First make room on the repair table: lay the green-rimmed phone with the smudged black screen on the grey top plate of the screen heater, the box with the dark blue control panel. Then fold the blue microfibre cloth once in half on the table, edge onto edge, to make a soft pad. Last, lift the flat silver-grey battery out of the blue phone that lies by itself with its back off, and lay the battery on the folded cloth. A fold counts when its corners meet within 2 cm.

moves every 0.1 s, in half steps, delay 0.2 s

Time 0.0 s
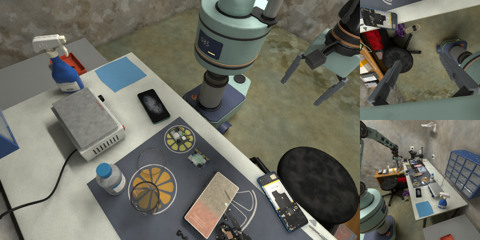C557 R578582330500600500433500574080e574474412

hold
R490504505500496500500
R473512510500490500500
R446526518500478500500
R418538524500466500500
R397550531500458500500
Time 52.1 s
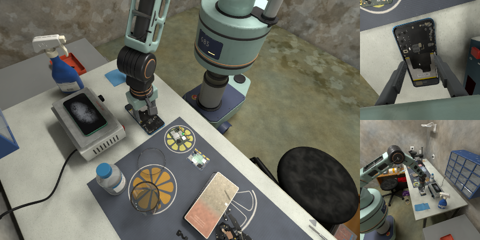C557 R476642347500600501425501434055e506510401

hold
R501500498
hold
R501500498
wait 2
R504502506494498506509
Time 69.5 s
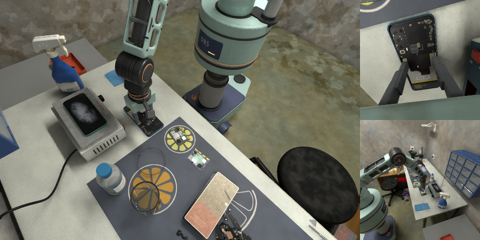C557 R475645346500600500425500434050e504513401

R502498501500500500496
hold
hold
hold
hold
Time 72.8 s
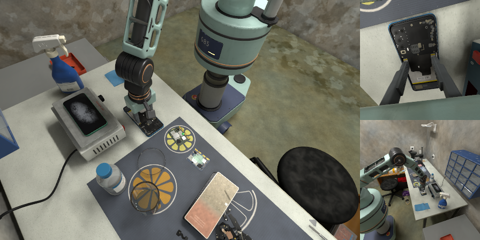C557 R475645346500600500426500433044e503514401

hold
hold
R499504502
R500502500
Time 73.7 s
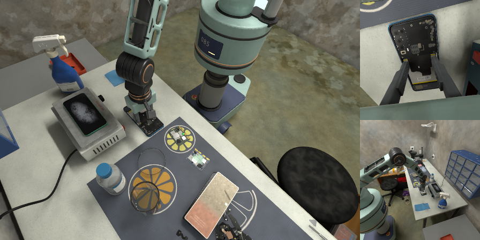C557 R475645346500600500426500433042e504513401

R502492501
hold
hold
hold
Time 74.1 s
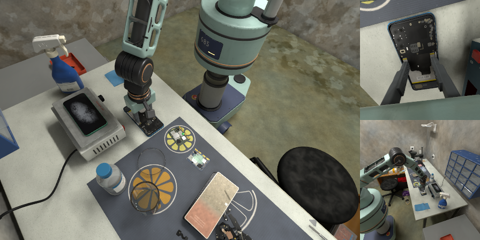C557 R475645346500600500426500433042e504513401

R491494503503500499500
R480490508503498497500
R463492515506498494500
R453498520508496490500
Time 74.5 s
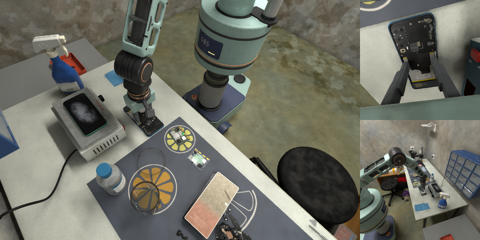C557 R473644347501600501426502433042e503513402

R459508516507498492500
R473512510506498494500
R491512503
R496510501
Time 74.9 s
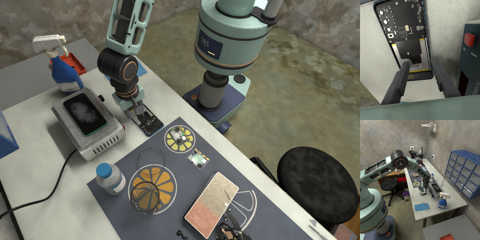C557 R467644350506600506427508432042e498518404

R497508501
hold
R502504501
hold
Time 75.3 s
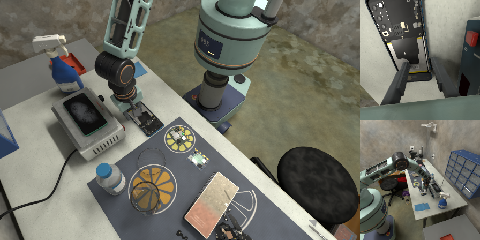C557 R466646350506600506427509432042e497519403

hold
R499502502
R500502500
hold
hold
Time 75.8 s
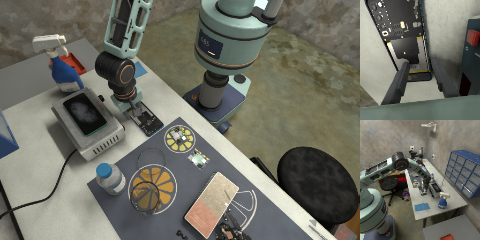C557 R466646350507600507427509432042e497520403

hold
R502504501497500501497
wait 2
R502504501500500500500
hold
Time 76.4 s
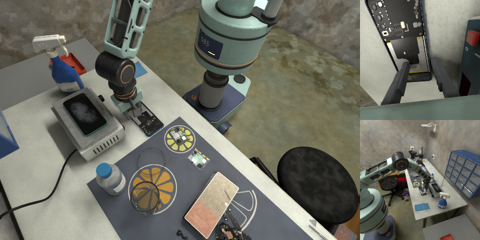C557 R466646350506600506428508432042e497519404

hold
hold
hold
R500504500500500500495
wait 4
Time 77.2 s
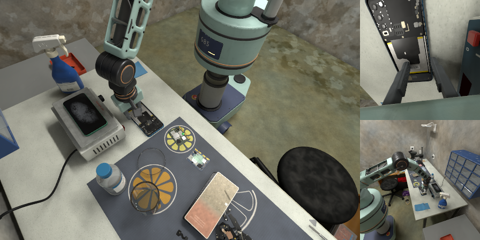C557 R466646350506600506428509432039e497519403

hold
hold
hold
hold
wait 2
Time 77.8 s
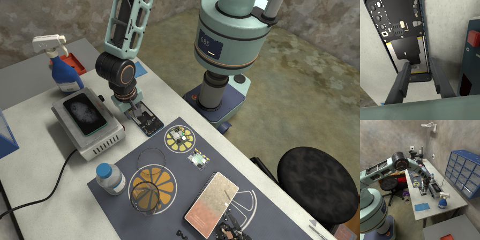C557 R466646350506600506428509432035e497520403

hold
R502500501
R502500501500500500503
R499498502
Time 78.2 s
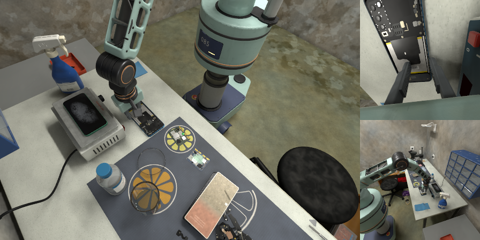C557 R466646350506600506428509432035e497520403

R499496502
R499494502
R500490500
R500488500
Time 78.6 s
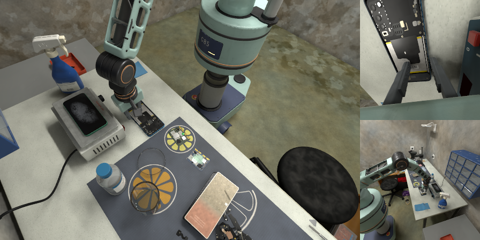C557 R466646350506600506428509432038e497519404

R503488499
R510490495497500501500
R520492490496500505507
R534492486493500508500
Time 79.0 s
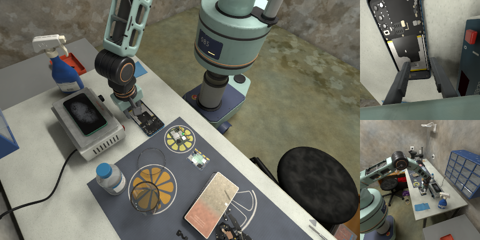C557 R467644350506600505428508432038e497518404

R541494484491500509500
R539496484491498508500
R529500489
R517504493
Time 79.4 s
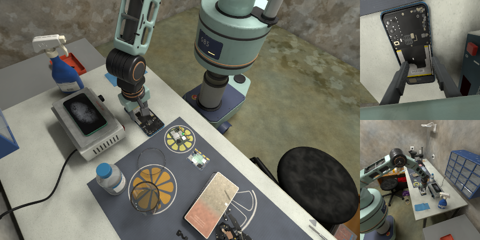C557 R473643347501600501427502431045e502513402

R508506496499500502500
hold
hold
hold
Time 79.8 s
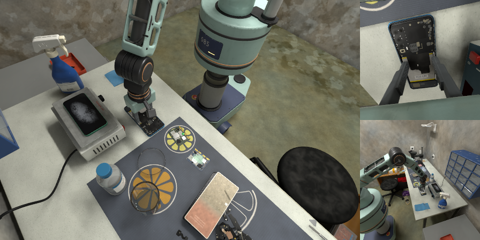C557 R475644346500600500428500431045e503513401

R491498508500500500476
R480498515500498500500
R470498522
R464500526
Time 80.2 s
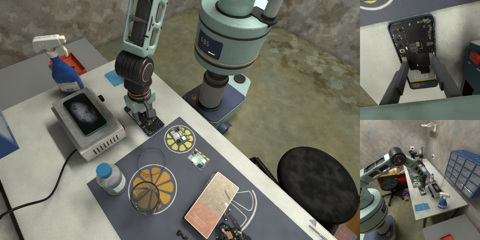C557 R474644347500600500428500431045e503513402

R470502522
R479506514
R492508506
R499510502
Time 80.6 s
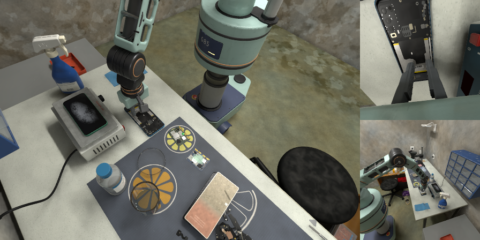C557 R468645351500600500428500430021e499513405

R500510500
hold
hold
R499500502
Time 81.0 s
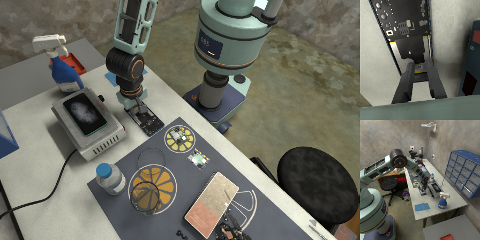C557 R468646351500600500428500430021e499515404

hold
hold
hold
R502500501500482500500
R502500501500466500500
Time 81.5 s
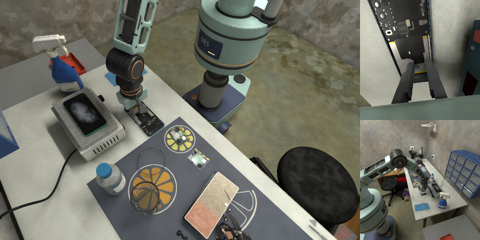C557 R468647351500600500428500430021e499515404

R501502503500466500500
R499504502
R499506502
hold
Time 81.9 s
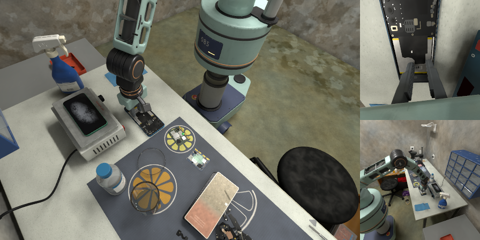C557 R468647351500600500441500419021e497515406

R500506500
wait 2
R502502501
R502498501500502500500
R502496501500512500500
R501494498500522500500
R501496498500526500500
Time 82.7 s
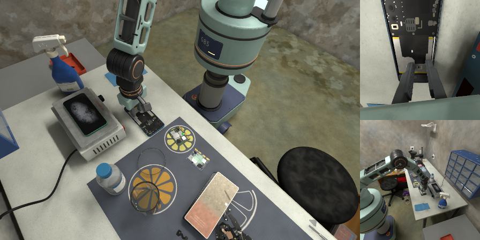C557 R468647351500600500441500419021e497515406

R500498500500524500500
R499502502500518500500
R500504500
R500506500
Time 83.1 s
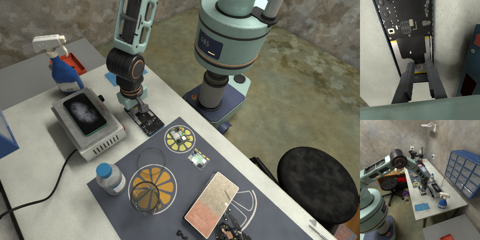C557 R468647351500600500430500429021e499515405

hold
hold
R502504501
hold
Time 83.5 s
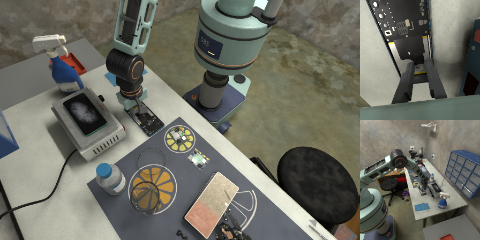C557 R468647351500600500428500430021e499515404

hold
R499506502
R499506502500500500495
hold
R499508502
R500506500
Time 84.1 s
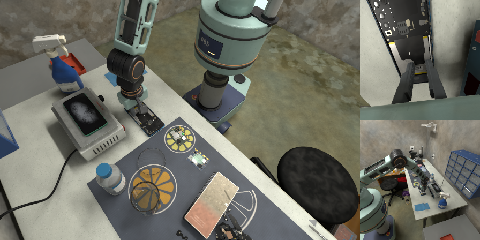C557 R468647351500600500428500431020e499515404

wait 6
R502500501
R503494499
R510486495499500502500
R520476492497500503500
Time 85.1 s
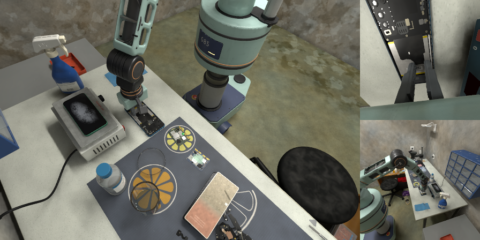C557 R468647351500600500428500431016e499515404

R530472487496502505500
R537474485494504504540
R539482484494504506540
R537492485494502506540
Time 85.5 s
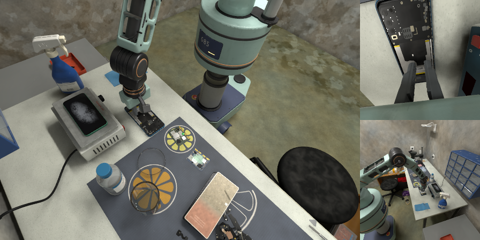C557 R471644350498600498428498431016e503510404

R525498489496502505540
R513502494499500502540
R502502501500500500528
R501502503
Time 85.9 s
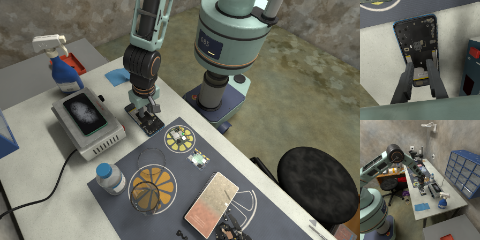C557 R477643347495600495427493433056e507508402

hold
hold
hold
R501500498
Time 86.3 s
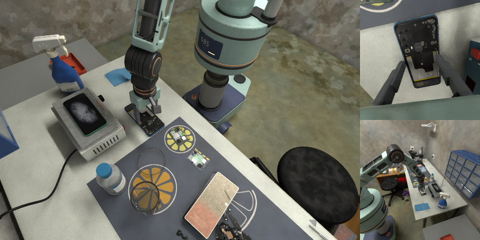C557 R477643347495600495427493432062e507508402

hold
hold
R499500502
hold
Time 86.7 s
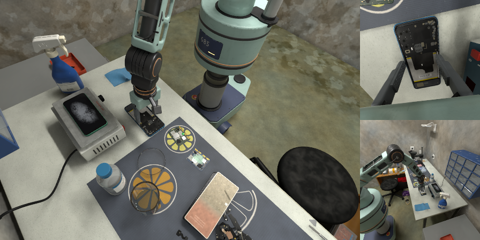C557 R477643347495600495427493432062e507508401

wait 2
R501498503500500500503
R503496503
R503498503
hold
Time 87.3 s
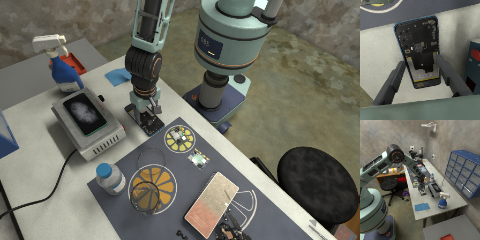C557 R477643347495600495427493432062e507508402

R502504501
R500504500500500500496
R500504500
R498504499
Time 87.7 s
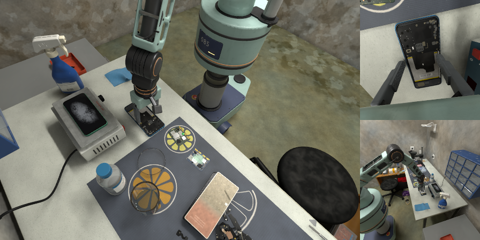C557 R477643347495600495427493432065e507508401

hold
R498502499
R499500497
R499500497
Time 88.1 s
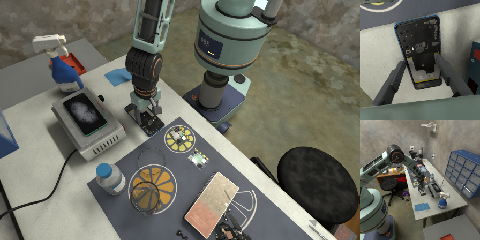C557 R477644347495600495427493432061e507509401

R499502497
R500504500
hold
R500504500
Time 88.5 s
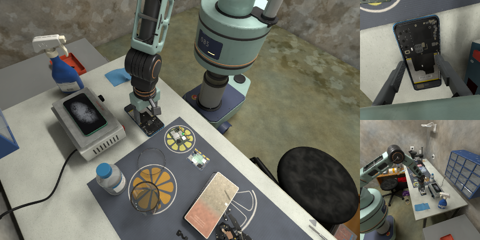C557 R477645347495600495427493432061e507509401

R499504502
R499504502
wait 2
R499504502500500500496
R501504503
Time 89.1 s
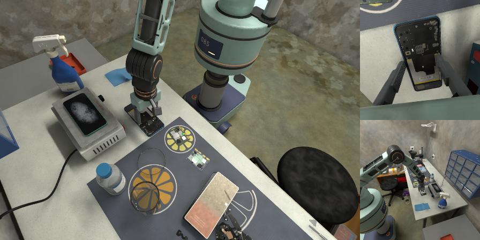C557 R477645347495600495427493432060e507509401

hold
hold
R499504502
R500504500503500499500
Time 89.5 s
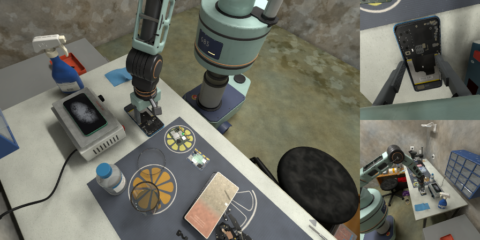C557 R477645347494600494427492432058e507509401

hold
hold
hold
R502502501
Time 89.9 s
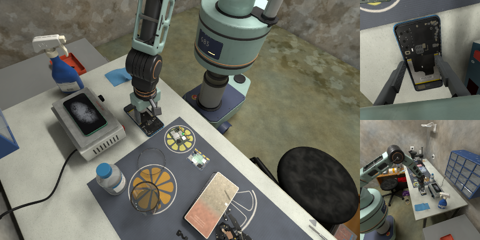C557 R477645347494600495427493432058e507510401

R502500501500500500500
R502498501497500501500
R502498501497500503500
R502496501496500505500
R500496500496500505500
R500494500494500506500
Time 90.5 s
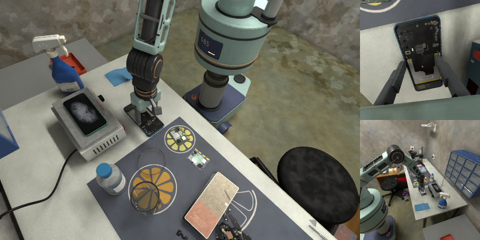C557 R477645347493600494427491432056e508509401

hold
hold
hold
hold
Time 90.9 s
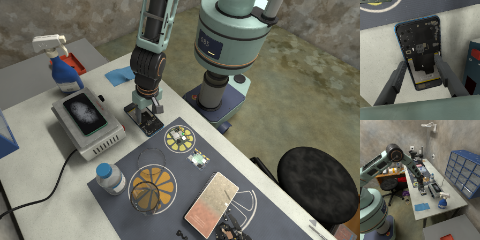C557 R477644347490599491427487433056e509507400

R500494500
R500490500
R496488499504500493500
R494490498510502489489
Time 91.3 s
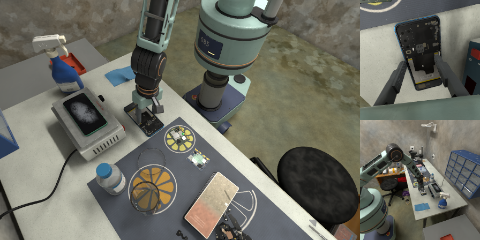C557 R477644347490599491427486433057e509507401

R489498496516502484500
R494506494515502486500
R495508496509500491500
R499510497504500495500
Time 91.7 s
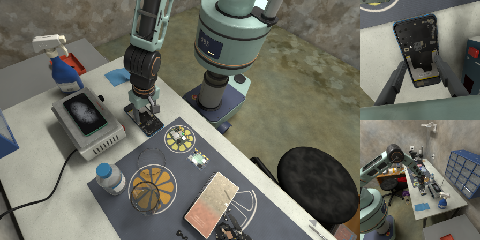C557 R476643347497600497426496433056e505510402

R500508500
hold
R499502502
hold
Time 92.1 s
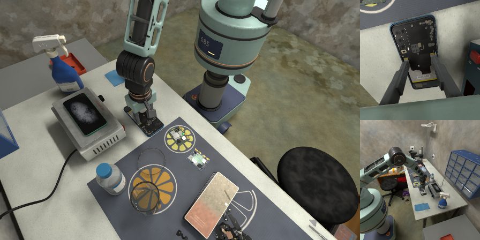C557 R475645346500600500426500433045e504513401

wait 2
R500502500
hold
R500504500
hold
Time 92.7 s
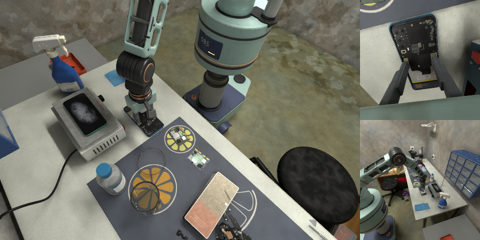C557 R475645346500600500426500433045e503513401

R500502500
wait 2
R500504500
hold
R500506500
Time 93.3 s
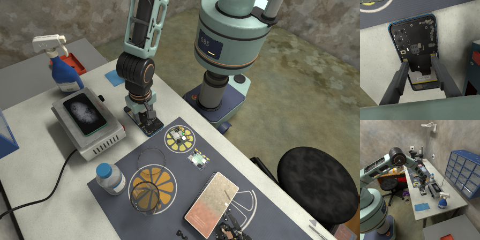C557 R475645346500600500426500433045e503513401

R499506502500500500496
hold
R502506501
hold
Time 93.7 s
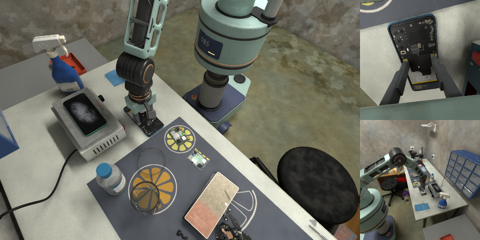C557 R475645346500600500426500433044e503513401

R497506501
hold
hold
hold
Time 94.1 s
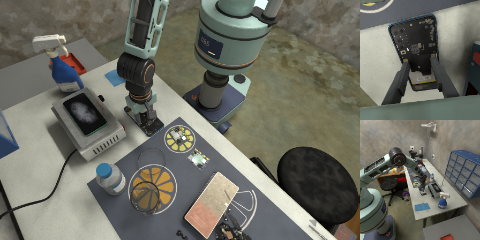C557 R475645346500600500426500433041e503514401

hold
R500504500
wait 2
R500500500
R499494502
R503488503497500503500
R507484504494500506500
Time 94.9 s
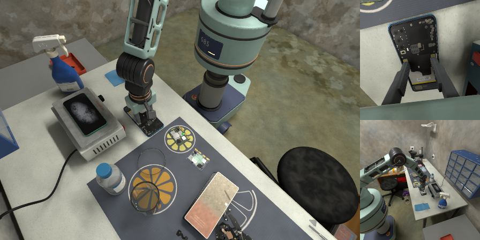C557 R475645346500600500426500433041e503513401

R511484506493498508500
R509488505493498508518
R507494504
R503498503
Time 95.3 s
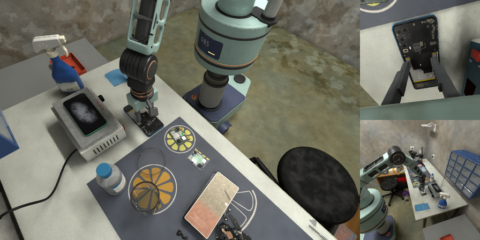C557 R476643347496600496427495432041e506509402

R500502500
R499506502
R500506500
R500506500
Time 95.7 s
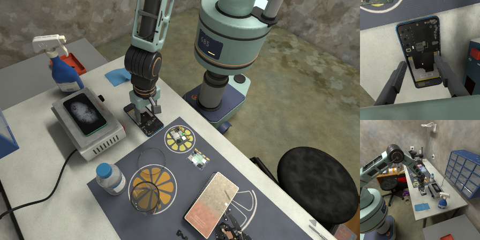C557 R477643347495600496427493432059e506508402

R498504499
R498502499
R496500499
hold
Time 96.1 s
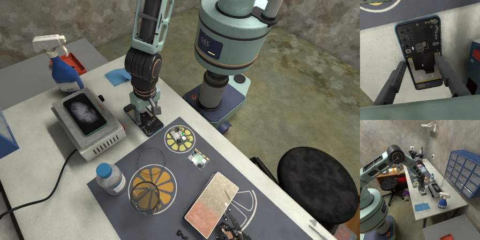C557 R477644347495600496427493432059e506509401

R499502497
R500504500
R500506500
hold
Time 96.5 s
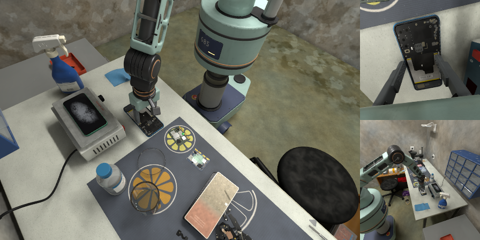C557 R476644347495600496427493432059e506510401

hold
R500504500
hold
hold
R500504500500500500496
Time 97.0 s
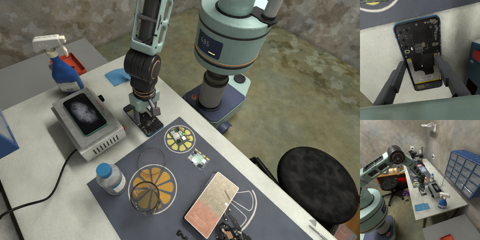C557 R476645347495600496427493432059e506510401

R501504503
hold
hold
R502504501
